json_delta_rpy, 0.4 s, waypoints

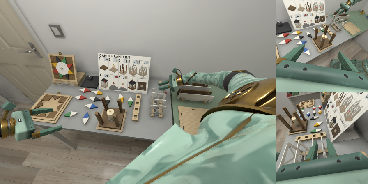R 424 -510 968, 62 57 -53, 71 -70 7, 28. L 505 99 1085, 7 -81 -58, -100 -8 -1, 110. Base. Head -38 49. Camera 85 -48 1544, 52 -40 -76, -61 -79 0

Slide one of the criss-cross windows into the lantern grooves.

{"right": {"position": {"x": 7.7, "y": 6.9, "z": -36.2}, "rotation": {"roll": 1.4, "pitch": 1.3, "yaw": -0.5}}, "left": {"position": {"x": -0.1, "y": 0.1, "z": 0.1}, "rotation": {"roll": 0.0, "pitch": 0.1, "yaw": -0.2}}, "head": {"pan": 0.1, "tilt": 0.0}}
